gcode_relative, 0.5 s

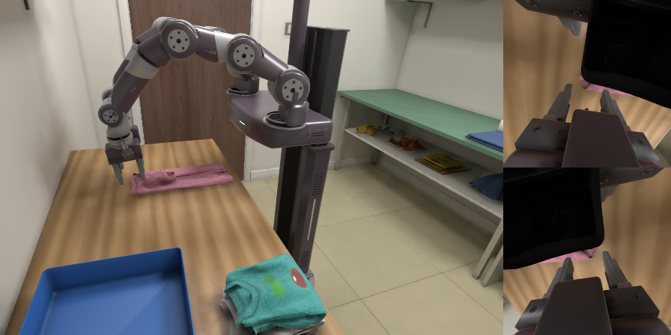R 511 -50 845, -12 8 -99, 99 0 -12, 57. L 513 56 844, -11 -8 -99, -99 0 11, 55. Base. Camera 484 964 1326, -34 -82 -45, -93 36 5

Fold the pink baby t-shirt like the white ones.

T1 G91 G1 X1.0 Y-0.2 Z-38.2 A0.2 B1.3 C0.0 S56.6
T2 G91 G1 X-0.4 Y-3.0 Z-38.3 A0.1 B1.3 C0.0 S55.1
